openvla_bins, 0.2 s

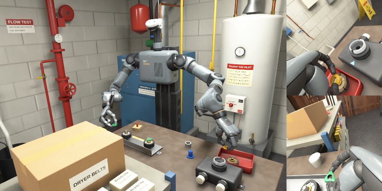R -185 177 1227, 64 69 -33, -72 39 -57, 11, tips 17 26 123, 25 62 125, 6 45 63, -14 43 56. L 379 237 927, 5 97 25, -48 -20 85, 10, tips 17 -27 107, 25 -63 109, 6 -44 66, -13 -42 59. Camera 1443, -5 -96 -28

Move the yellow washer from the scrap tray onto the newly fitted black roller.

128 128 128 128 128 128 0 128 128 128 128 128 128 128 128 128 128 128 128 98 112 140 129 155 137 0 128 128 128 128 128 128 128 128 128 128 128 128
